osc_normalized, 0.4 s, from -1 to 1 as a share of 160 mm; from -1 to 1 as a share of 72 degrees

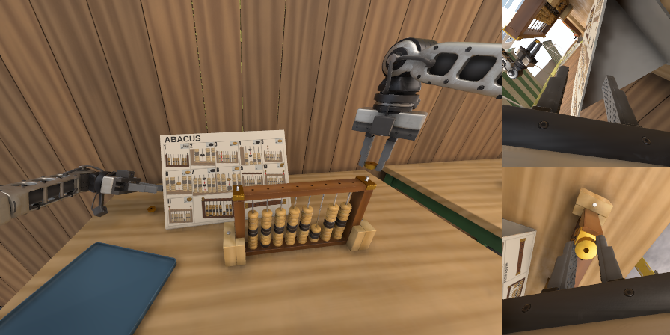R 557 -139 246, 0 0 -100, -48 -88 0, 25. L 459 446 118, 35 -92 -19, 77 40 -50, 43. Base. Head 17 27. Camera 127 27 418, 85 27 -45, 30 -95 0

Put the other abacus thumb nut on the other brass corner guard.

[-0.005, -0.021, -0.032, 0.000, 0.000, 0.000, 0.99, -0.002, 0.117, 0.031, 0.089, 0.114, 0.094, 0.22, 0.000, 0.000, 0.000, 0.000, 0.000]
